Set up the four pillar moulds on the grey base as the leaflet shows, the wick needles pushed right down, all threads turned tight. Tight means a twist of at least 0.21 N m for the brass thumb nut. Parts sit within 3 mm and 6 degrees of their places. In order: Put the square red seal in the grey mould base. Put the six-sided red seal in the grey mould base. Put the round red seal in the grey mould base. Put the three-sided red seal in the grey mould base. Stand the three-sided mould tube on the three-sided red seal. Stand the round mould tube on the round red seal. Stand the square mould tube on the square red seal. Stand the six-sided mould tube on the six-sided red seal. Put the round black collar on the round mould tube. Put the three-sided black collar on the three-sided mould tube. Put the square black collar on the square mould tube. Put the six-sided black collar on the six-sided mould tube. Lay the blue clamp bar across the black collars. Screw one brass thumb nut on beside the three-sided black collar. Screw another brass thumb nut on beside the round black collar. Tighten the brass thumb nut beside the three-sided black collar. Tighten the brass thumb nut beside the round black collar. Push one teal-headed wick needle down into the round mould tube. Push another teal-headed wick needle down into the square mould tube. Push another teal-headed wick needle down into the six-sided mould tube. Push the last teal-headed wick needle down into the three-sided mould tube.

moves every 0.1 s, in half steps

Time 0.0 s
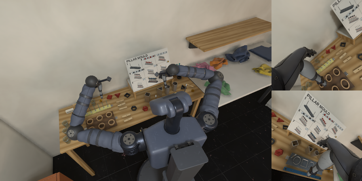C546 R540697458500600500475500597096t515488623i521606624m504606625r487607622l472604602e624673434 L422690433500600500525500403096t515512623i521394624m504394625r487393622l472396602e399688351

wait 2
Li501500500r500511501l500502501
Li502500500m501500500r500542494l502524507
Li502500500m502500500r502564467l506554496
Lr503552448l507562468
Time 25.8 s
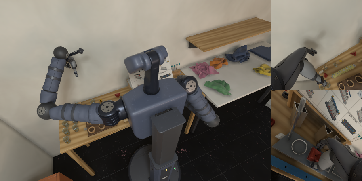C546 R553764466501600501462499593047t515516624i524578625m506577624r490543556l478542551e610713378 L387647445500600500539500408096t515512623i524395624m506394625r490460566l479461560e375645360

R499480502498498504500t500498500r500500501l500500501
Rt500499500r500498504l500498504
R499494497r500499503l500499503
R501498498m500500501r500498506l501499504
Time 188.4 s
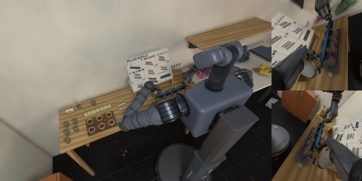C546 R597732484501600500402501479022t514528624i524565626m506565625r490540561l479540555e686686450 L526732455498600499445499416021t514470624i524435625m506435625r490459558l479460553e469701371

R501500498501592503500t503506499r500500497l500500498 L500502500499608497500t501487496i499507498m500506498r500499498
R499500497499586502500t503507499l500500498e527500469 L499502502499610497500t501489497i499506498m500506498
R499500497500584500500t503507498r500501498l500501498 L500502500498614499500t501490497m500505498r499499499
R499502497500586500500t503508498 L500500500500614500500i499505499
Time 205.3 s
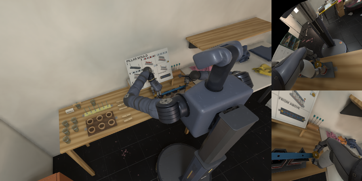C546 R597733483500600500511500599023t516528624i524566626m506566625r490543556l478542551e675693455 L526733455500600500431500572022t515471624i524435625m506434625r490457556l478458551e478687406

R497500501500490500500t500499500i500501500m500501500 L502500501500492500500t500501500i500499500m500499500
R497500501498452499500t500498500i500502500m500502500 L500500500499450502500t500502500i500498500m500498500e474506467
R498502499499414497500i500503500m500502500 L501500498499408502500i500499500
R504500497501398498500t500499500i500502500 L500500496500390500500
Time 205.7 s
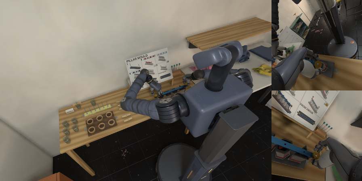C546 R596733484501600500469500595028t516526625i524568626m506568625r490543556l478542551e683686453 L526733455499600500406499534026t515473624i524433625m506432626r490457556l478458551e473688399

R504500497500398500500 L500500496501388498500
R504500500499404502500e547432488 L501498498501396498500m500501500
R504500502499412502500 L503500499500402500500t500499500
R503500504500418500500 L503500499500404500500
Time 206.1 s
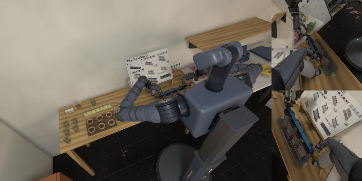C546 R597733483501600500415500553028t516526625i524569626m506569625r490543556l478542551e694673450 L526733454499600499409499459026t515473624i524433625m506432626r490457556l478458551e465692381

R501500503500424500500 L503500499501402498500e511544436
R501500503500426500500r500500501 L503500499501402498500e530562446
R501500503500426500500r500499502l500500503 L503500499500402500500
R501500503497422501500r500498506 L502500501499404502500m500500499
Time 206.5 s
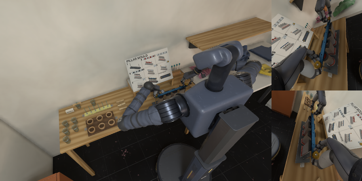C546 R597733484501600501400501500028t516526625i524569626m506568625r490542557l478542553e692669453 L527733454500600500459500409026t515473624i524433625m506432626r490457556l478458551e469701370

R501500503497412501500r500499504l500499503 L501502503499400502500
R499500502499404502500t499500500l501497504 L501502503499394502500
R497500501500398500500r500498503l501497504e434518545 L501502503500390500500
R498498499500396500500r500498503 L502502501500394500500
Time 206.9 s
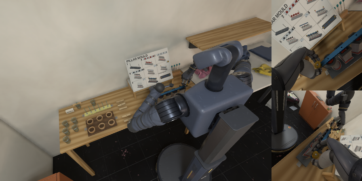C546 R597733484500600500425500434028t515526625i524569626m506568625r490540562l479539557e681673461 L527733455501600501535500406026t515473624i524433625m506432625r490457556l478458551e483713374

R499500502500396500500r500499503 L503502499499432502500
R499500502500402500500r500500502l500500501 Lt500499499
R498500499501438498500l500500501e448498527
R498500499501478498500r500500502 L499500497497500501500
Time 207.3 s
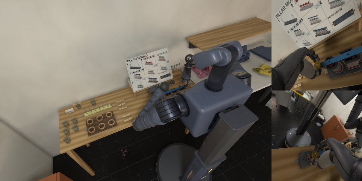C546 R596733484500600500472500404028t515526625i524569626m506568625r490539565l479538559e666675469 L527733455500600501553500415026t515473623i524433625m506432625r490457556l478458551e491718378

Rr500501501l500501501 L501500498
Rr500501501 Lt500499500
hold
hold
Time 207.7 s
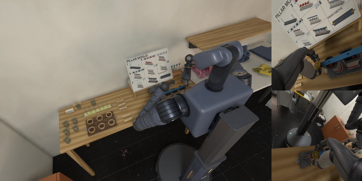C546 R597733484500600500472500404028t515526625i524569626m506568625r490540566l478539560e666675469 L527733455500600500553500415025t515473623i524433625m506432625r490457556l478458551e491718378

Rt500503499i500498499m500499499 Lt500501501m500499501r500503510l501502508
R501500498500508500500t501511497i499494498m500495498r500500499l501500499 L498500499500508500500t501491499i499506499m500504499r500503509l501502507
R501500498500546500500t502520495i499490498m500491497r500500497l501500497 L500500500500548500500t502480494i498512497m500510497r500501505l500501504
R501500498500588500500t503527491i498486497m500488496 L498500499500590500500t502476492i498513496m500512495r500500497l500500498
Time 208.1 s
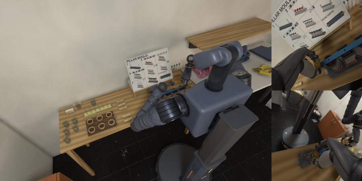C546 R597733484500600500450500413022t514530624i524567625m506566624r490540564l479539558e669675468 L527733455500600499531499405020t516471624i523437625m506434624r490460564l479460557e488716376

R501500498500608500500t504527490i498486496m500488496r500500497e586486455 L497500496500610500500t501478492i499510497m500510496r500500497
R499500497500612500500t504525491i498486496r500500497l500500498 L497498496501612498500t500478492i499511496m500511496r500500497l501499498
R499500497500606500500t504522493i499488497m500491497l500500498 L496498498501608498500t500480493i499510497m500510497r500500497l501499498
R499500497502598501500t503517495i499491498m500493498r500500497l500500498 L496498500501604498500t499484495i499508498m500509497l500499498
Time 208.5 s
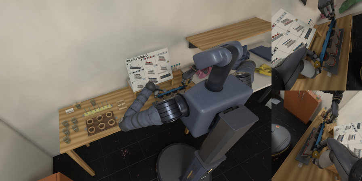C546 R597733484501600500403501475021t514530624i524566625m506565624r490540561l479540555e686672458 L527733454499600499453499412020t516470624i524437625m506434625r490460559l479460554e470703371

R499500497502590501500t503514496i499493498m500495498r500500497l501501498 L496498500501602498500t499486496i499506498m500507498r500499497l500500498
R499500497501580503500t503511497i499495498m500496499l501501498 L497500501501602498500t499489497i499505499m500506498l500500498
R499500497499574502500t503508498i499496499m500497499r500501497l500501498 L496500503499606497500t499491498i499504499m500505499r500499498l500499498e506480559
R497502496500574500500m500498499l500500498 L496500503498612499500t498492498r500499499
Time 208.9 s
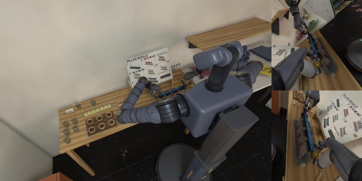C546 R597733484501600500406501534022t514529624i524566625m507566625r491541558l479541553e693669452 L526733454499600499405499470021t516471624i524436625m506434625r490459557l478459551e467695379

R497502496500578500500m499497499l500501498e500528487 L498500504501614498500t498492498i499504499m500504499
R497500496500584500500r499501499l500501499 L498500504501616498500t498493498r499499499
R496500498500594500500t504510498i499495499m500496499 L498500504500616500500i499503499r499499499
R496502498503606499500i499494498r499502499 L500500504500614500500e546464594
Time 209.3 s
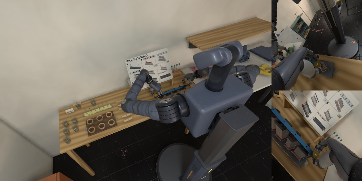C546 R597733484500600499446501584022t514529624i524566625m506566625r490542556l478542551e691676451 L526733454500600500415500552022t516472624i524436625m506434625r490458556l478458551e474691397

R496500500503612499500 L500500504498582499500t498492498i499504499e529462567
R496500500500612500500e405576532 L501498503498536499500t498490498
R494500499501580498500i499495499 Lt498489497i499505499m500505498r500499500
R494500499501536498500
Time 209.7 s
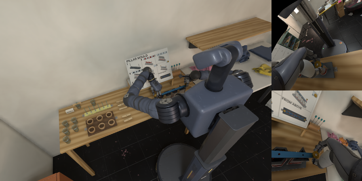C546 R596733483500600500510500600022t514529624i524566625m506566625r490543556l478542551e676691455 L526733455501600500431501572021t516471624i524436625m506433625r490457556l478458551e478686406

Lt497491497
R498500499
Rt504509498 Lt498492498i499504499m500504499
R496500500501500498500t501504499i500498499m500498499 L502500501500502500500t499496499i500502499m500502499
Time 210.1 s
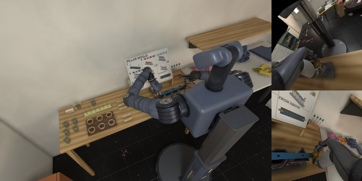C546 R597733483500600500511500599022t514529624i523566625m506566625r490543556l478542551e675691456 L526733455500600500431501572022t516471624i524436625m506434625r490457556l478458551e478686406

Rt499500500i500501500m500501500 Lt501500500i500499500m500499500
R497500501500468500500t500498500i500502500m500502500 L502500501502468501500t500501500i500498500m500498500
R497500501500426500500t500498500i500502500m500502500 L502500501502420501500t500502500i500498500m500498500
R501500498500402500500i500501500e583424480 L501500498500394500500t499501500
